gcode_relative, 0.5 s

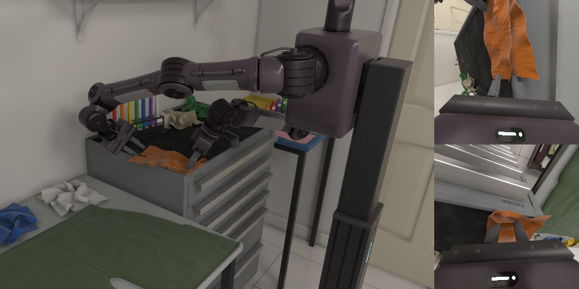R 404 178 977, 41 17 -90, -39 92 0, 30. L 591 233 986, -20 -72 -67, 19 64 -74, 23. Base. Camera -286 1139 1545, 49 -78 -39, -83 -55 7

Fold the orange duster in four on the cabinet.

T2 G91 G1 X0.0 Y0.0 Z0.0 A0.0 B0.0 C0.0 S0.0
